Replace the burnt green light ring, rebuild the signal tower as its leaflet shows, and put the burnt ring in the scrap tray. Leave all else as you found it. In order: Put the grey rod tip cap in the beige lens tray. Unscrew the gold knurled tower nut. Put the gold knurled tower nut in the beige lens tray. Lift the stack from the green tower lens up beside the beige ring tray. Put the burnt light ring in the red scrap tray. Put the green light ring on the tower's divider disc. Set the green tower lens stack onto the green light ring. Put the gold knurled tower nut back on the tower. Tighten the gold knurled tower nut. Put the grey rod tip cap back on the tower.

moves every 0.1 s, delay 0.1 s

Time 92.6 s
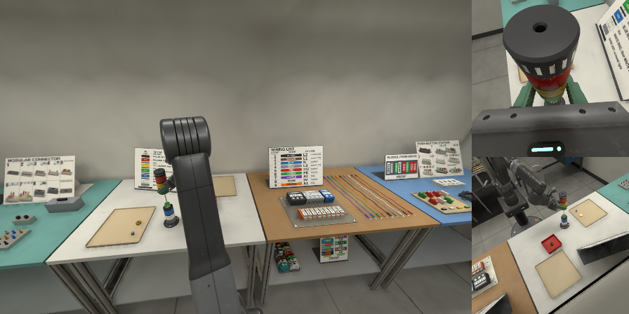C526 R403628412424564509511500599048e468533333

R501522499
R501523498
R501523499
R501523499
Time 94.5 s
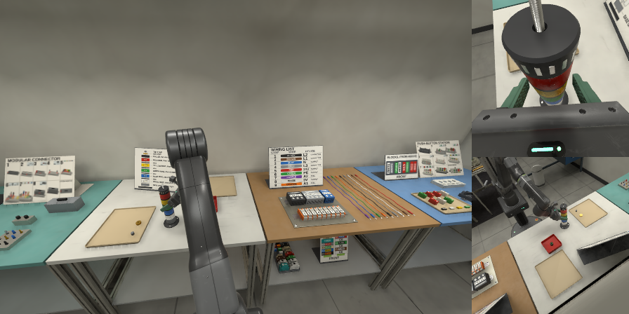C526 R403653411424564509511500599074e464543347

R513495498
R522492497
R528490496500500499500
R528482495500497497470
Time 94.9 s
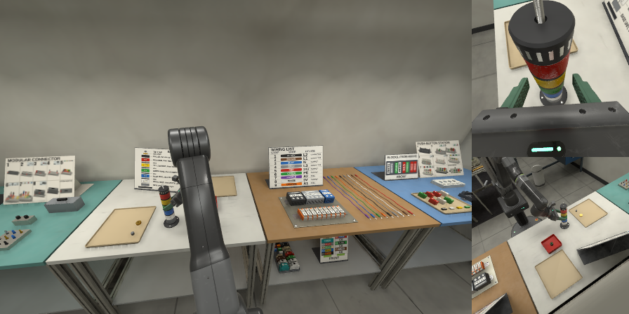C526 R407651411424564509512500599074e467541346

R523471495500493495500
R513460496500489493500
R502452496500487491500
R494448496500487490500
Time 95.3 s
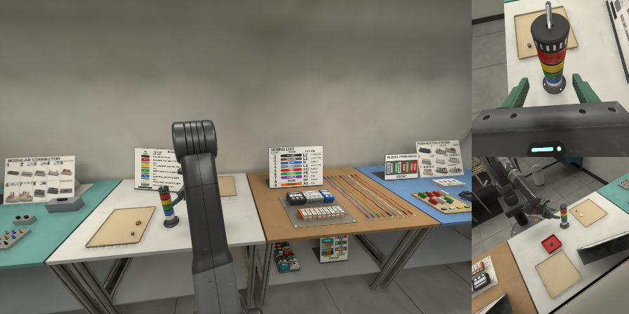C526 R417639409428569502502499600066e471536339

R489447497501487490500
R484449498501487490500
R479451497501486491500
R473456497502486491500
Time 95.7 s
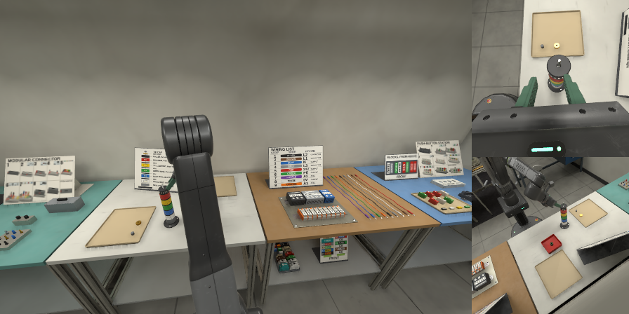C526 R414619408438578491485500599044e469532331

R466464497503487492500
R460479497503488492500
R457499498503488492500
R458519498504487492500
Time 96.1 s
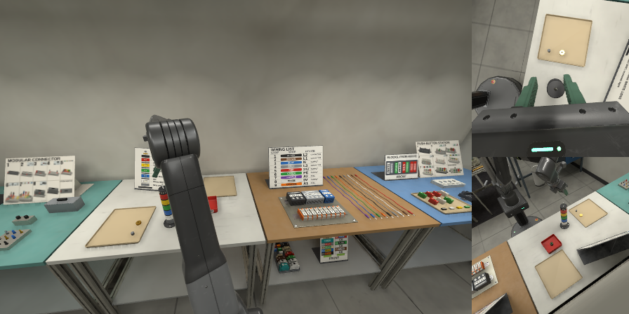C526 R399601408454587482463500593044e460535332

R462533498505487493500
R467541498505487493500
R472545499505487493500
R476548499506486493500
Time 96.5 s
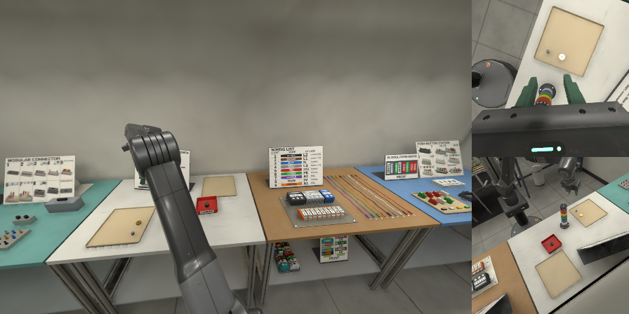C526 R382614407470593480445500584044e445545338

R478548499507486493500
R480549499507487493500
R481550499507487493500
R482551499508487494500
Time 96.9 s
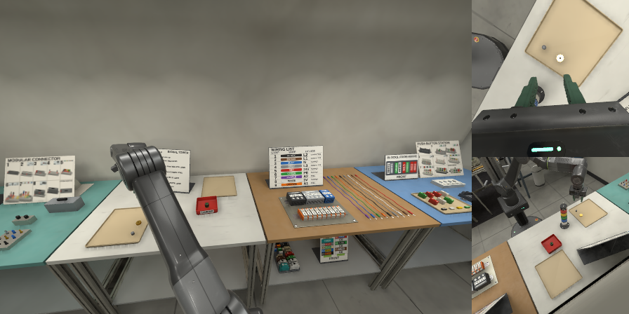C526 R371636407484597484429500571044e432557342

R483551500508487495500
R486549500508487495500
R488547500508487495500
R491538499507490497500
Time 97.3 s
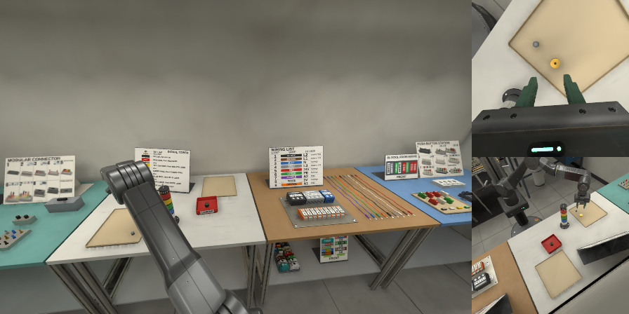C526 R364656408494599492418500557044e420569343

R495527499504494498500
R499514499502497499500
R501505500
R501500499
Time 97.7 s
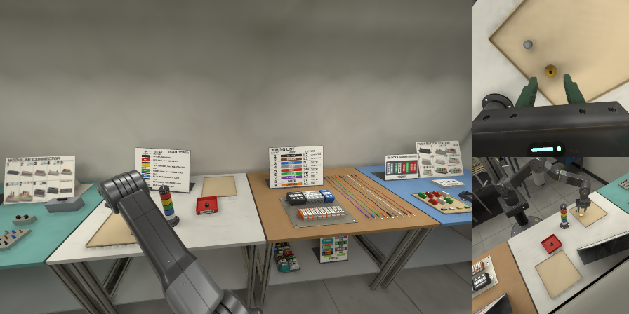C526 R361672408500600499411501545044e415576343

hold
hold
R501505499
R501512499
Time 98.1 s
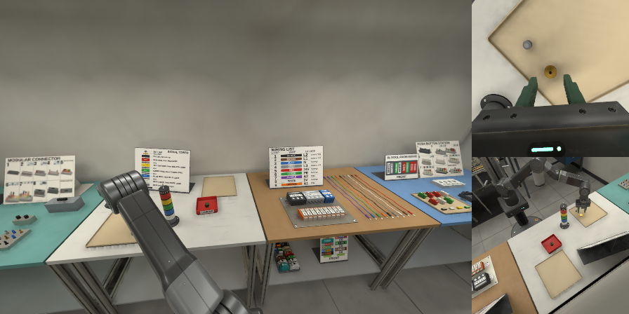C526 R361672408500600500411500545044e415576343

R501519499
R501520499
R501517499
R501512499
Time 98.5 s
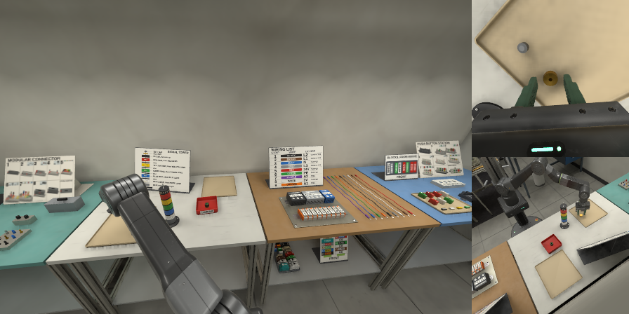C526 R361680408500600500411500545044e414580344

R501505500
hold
hold
R501499499501500500460
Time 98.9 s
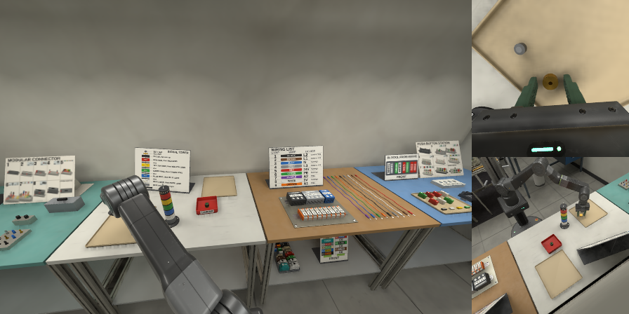C526 R361683408500600500411500545044e413582344

R501499499501500500460
R501499499500499500460
hold
R501499499500500501466
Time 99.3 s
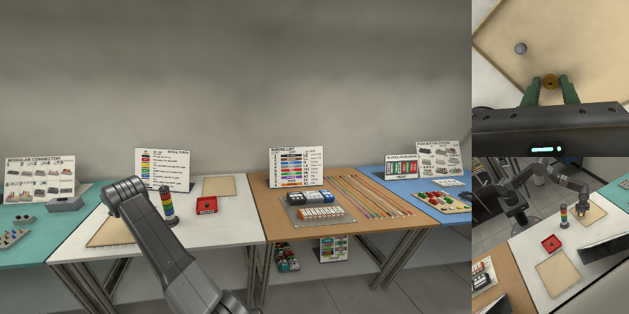C526 R361683408500600500410500545025e413582344

hold
hold
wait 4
R501491499
R501483499
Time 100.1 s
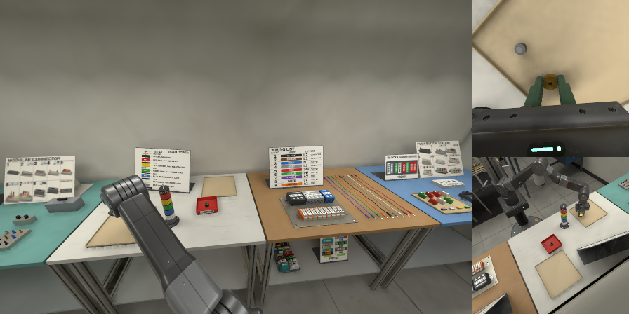C526 R361683408500600500411500545024e413581344

R502476499500496500500
R503474499500491500500
R506469500500486500500
R509466500500483499500
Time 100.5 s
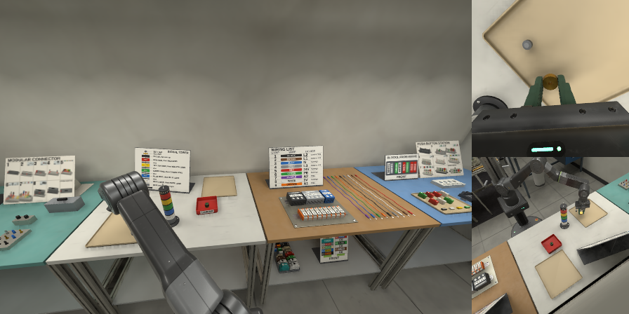C526 R361676408500600500409499541024e415576343

R511465501500482500500
R512466501500482500500
R513466500500482500500
R513466500500482500500
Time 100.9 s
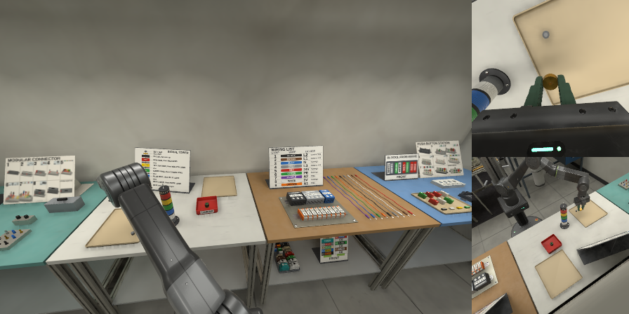C526 R365660408500600500401500513024e420568341

R514466500500483500500
R515467500500483499500
R516467501500482499500
R517467501500482500500
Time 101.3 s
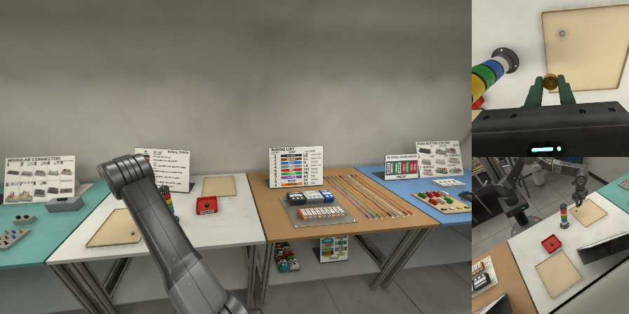C526 R370647408500600500401500489024e426559338

R519468501500482500500
R520470500500482500500
R521471501500482500500
R523471501500483500500
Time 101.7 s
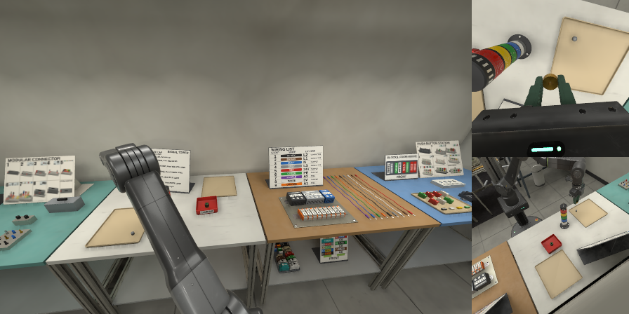C526 R378632409500600500409500459024e432552336

R524473501500483500500
R526475501500482500500
R529479502500482499500
R531482502500482499500
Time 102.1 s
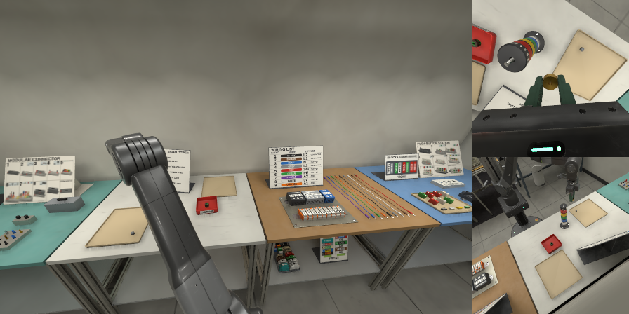C526 R389621410499600500423500436024e440545334

R531488502500483500500
R529494502500485500500
R522499501500490500500
R514501500500492500500
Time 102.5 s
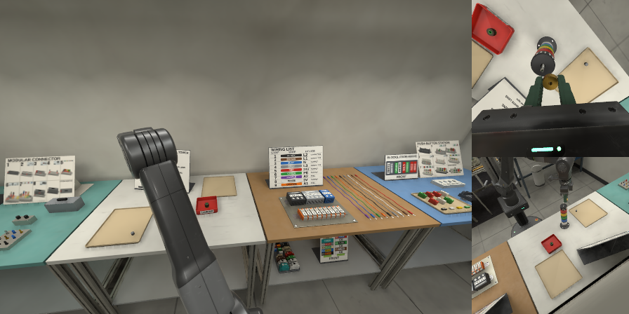C526 R401615411500600500442500418024e447540332

R507500499500484500500
R503499499500474500500
R502499499500464500500
R502499499500457500500
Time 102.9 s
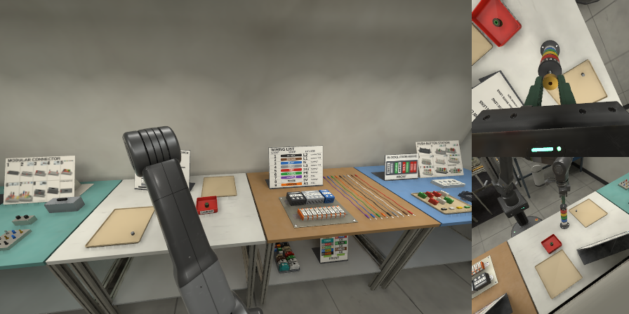C526 R405616411500600500465500406024e449539332

R501499499500453500500
R501499499501452500500
R501499499501452500500
R501499499500452500500
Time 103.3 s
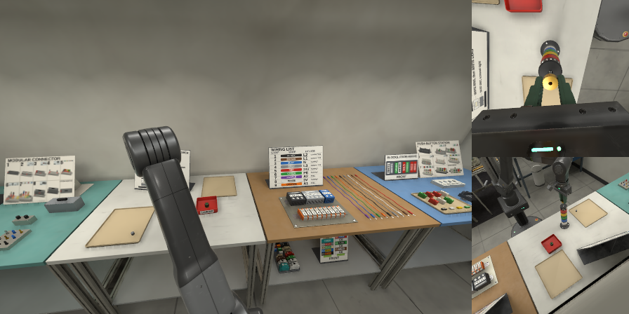C526 R405616411500600500533500406024e449539332

R501499499500452500500
R501499499500453500500
R501498499500452500500
R501499499500452500500
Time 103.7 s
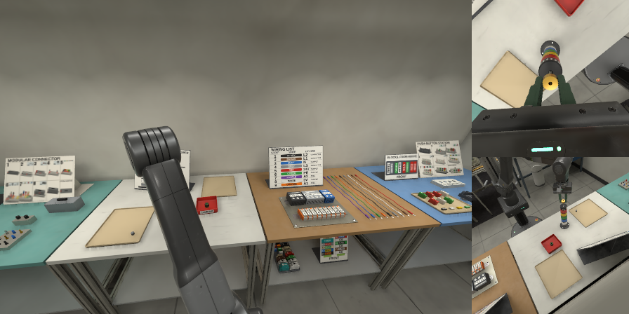C526 R405616411500600500583500444024e449539332

R502499499500452500500
R502499499500453500500
R501499499500460500500
R501499499500470501500
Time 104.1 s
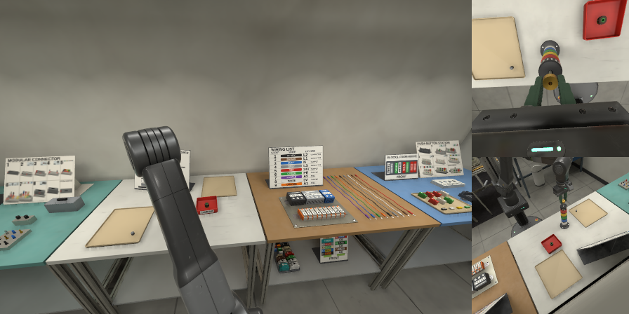C526 R405616411500600500598500522024e449539332

R501499499500483501500
hold
hold
R501502500
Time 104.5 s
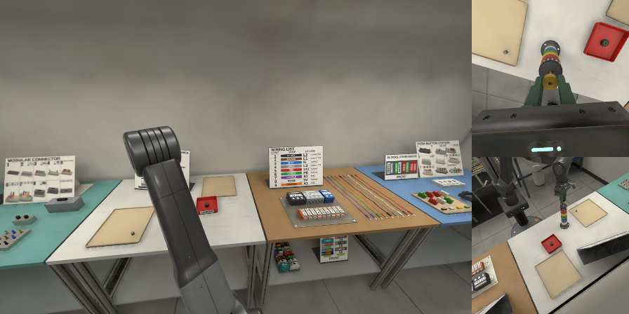C526 R405616411500600500587500549024e449539332

R501506500
R501509500
R501509499
R501509499
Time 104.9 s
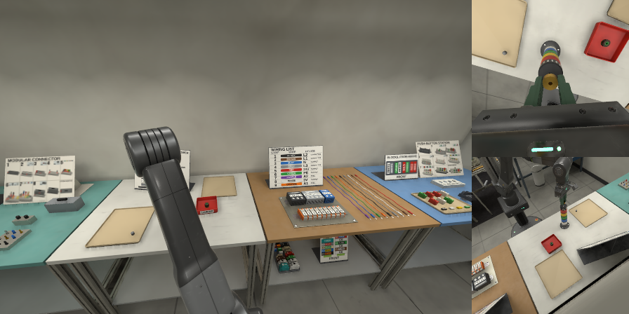C526 R405619412500600500587500549024e449539332

R501509499
R501507499
R501505499
hold
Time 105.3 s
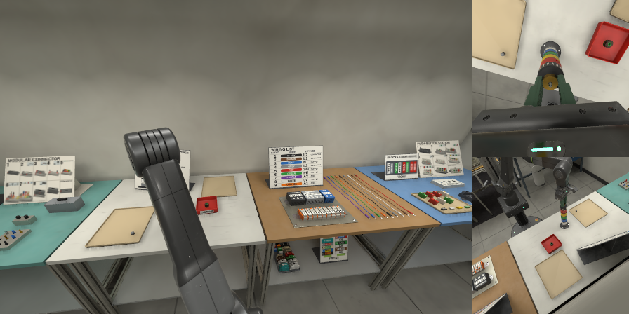C526 R405623411500600500587500549024e448540333

hold
R501500499500514500500
R501500499500529500500
R501500499500542500500
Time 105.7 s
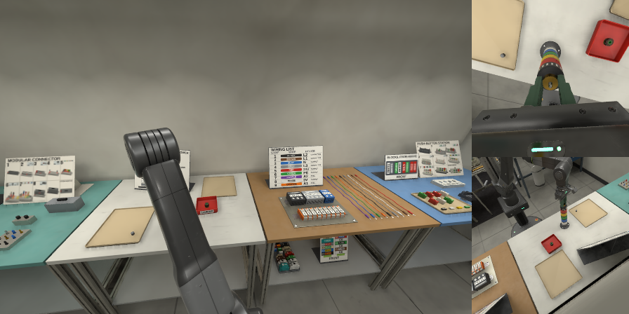C526 R405623412500600500589500546024e448540333

R501500499500551500500
R501500499500554500500
R501500499500554500500
R501500499500555500500
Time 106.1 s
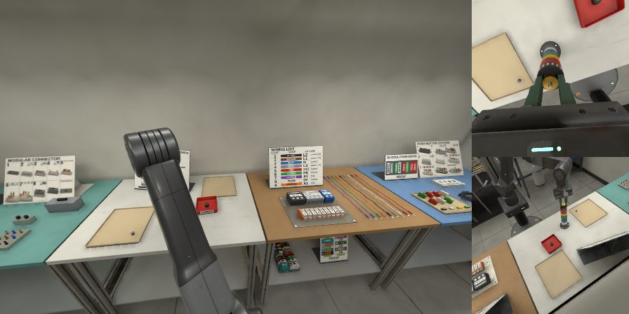C526 R405623412500600500596500471024e448540333

R501500499500555500500
R501500499500555500500
R501500499500555500500
R501500499500555500500
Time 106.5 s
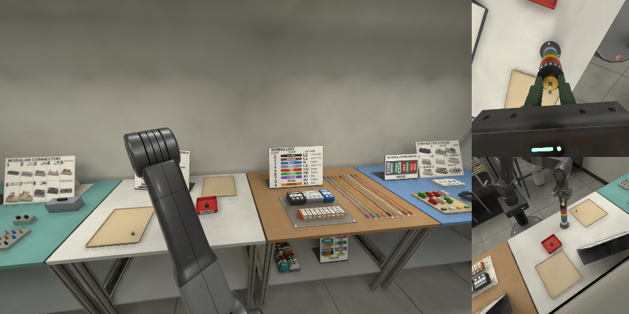C526 R405623412500600500552500415024e448540333

R501500499500555500500
R501500499500554500500
R501500499500554500500
R501500500500555500500
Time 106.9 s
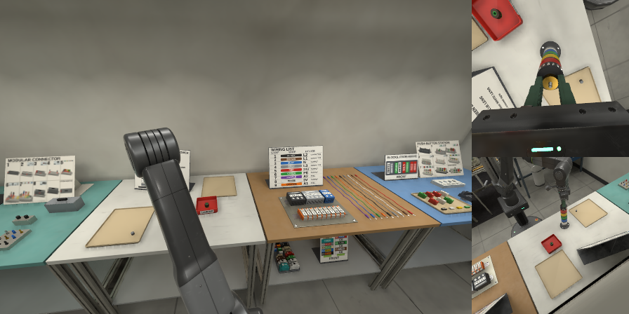C526 R405623411500600500462500408024e448540333

R501500500500555500500
R501500500500555500500
R501500500500555500500
R501500500501555500500
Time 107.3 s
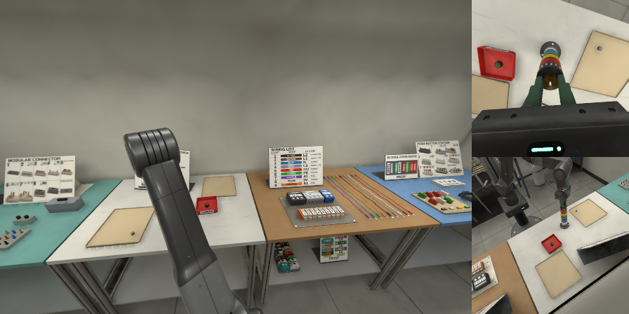C526 R405624412500600500406500466024e448540333

R501500500501555500500
R501500500500555500500
R501500500500555500500
R501500500501555500500
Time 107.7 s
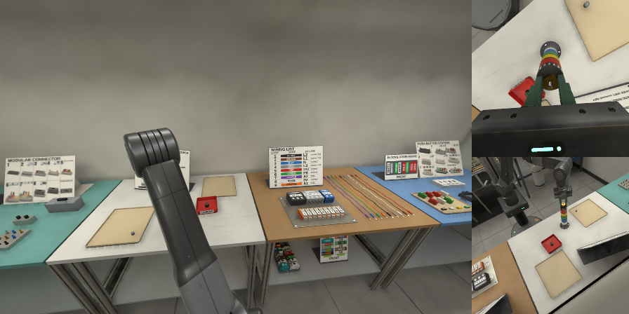C526 R405624412500600500412500547024e448540333

R501500500501554500500
R501500500501554500500
R501500500500555500500
R501500500500555500500
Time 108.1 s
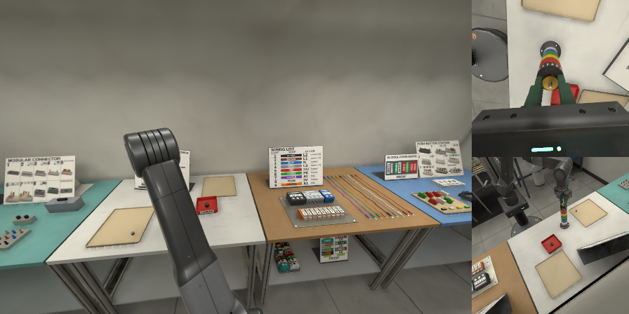C526 R405624412500600500465500594024e448540333

R501499499501553500500
R501499499501546500500
R501499499501536500500
R501499499501520500500
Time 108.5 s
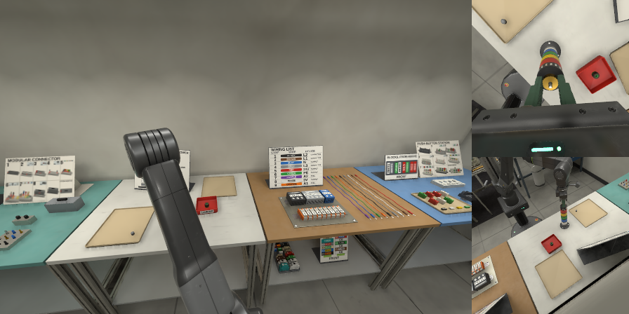C526 R405624411500600500544500590024e448540333

hold
R501499499500501500500
hold
hold
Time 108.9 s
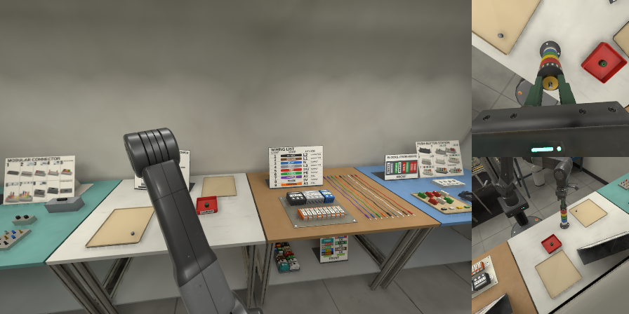C526 R405624411500600500565500576024e448540333

R501499499500500500514
R501499499500500500512
hold
hold
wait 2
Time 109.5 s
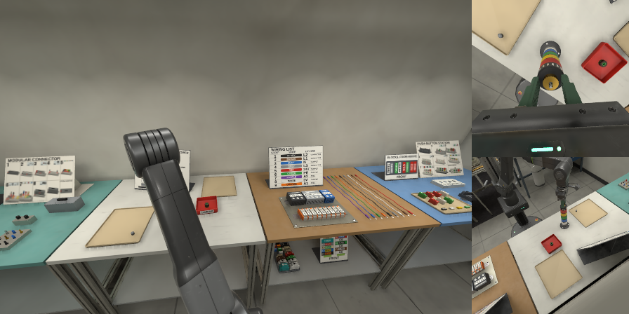C526 R405624411500600500565500576036e448540333

R502499500500497500500
R502499499500486500500
R501499499500472501500
R501498499500458501500
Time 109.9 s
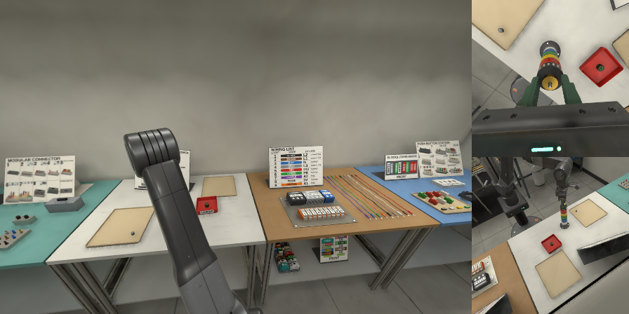C526 R405624411500600500553500585036e448540333

R501498499500450500500
R501499499500446500500
R501499499500445500500
R502499499500445500500
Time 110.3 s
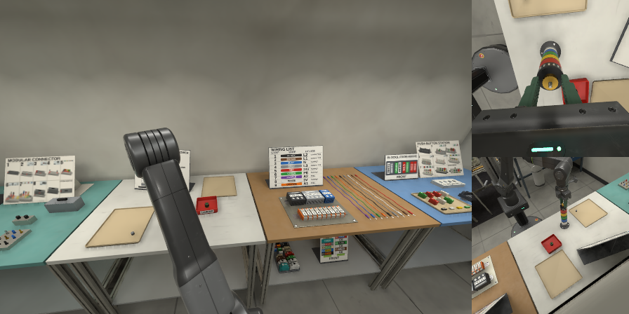C526 R405623411500600500480500598036e448540333

R501499499500446500500
R501499499500446500500
R501499499500445500500
R501499499500445500500
